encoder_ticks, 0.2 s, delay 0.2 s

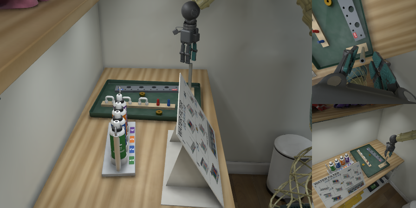R joints 160 45 -1 113 -54 -54 59, 619 -484 980, 0 0 -100, -64 -77 0, 42. Torso joints 596. Base. Camera 815 1047 1557, -2 -88 -48, -100 2 0
3867,2557,2037,3337,1429,1436,2724,42,596,0,0,2048

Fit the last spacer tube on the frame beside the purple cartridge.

3816,2559,2035,3344,1399,1489,2745,42,596,0,0,2048
